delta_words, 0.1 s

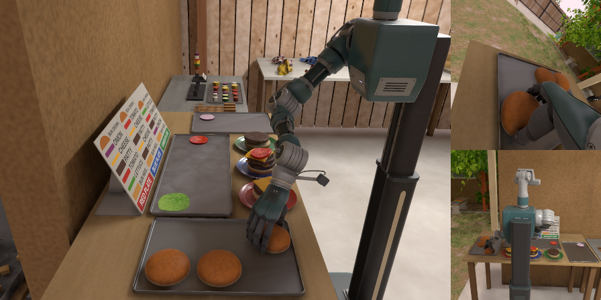R 135 621 755, -1 100 -1, -58 -1 -82, 88, tips 15 -5 124, 21 98 126, 4 98 125, -13 95 121, -28 94 107. Base. Camera 639, 1 43 90, 100 -2 0

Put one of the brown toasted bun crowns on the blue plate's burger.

R up 22 away 6 tipaway 0 close 3t500502500i500499500m500500500r500498500l500500500 B500500500
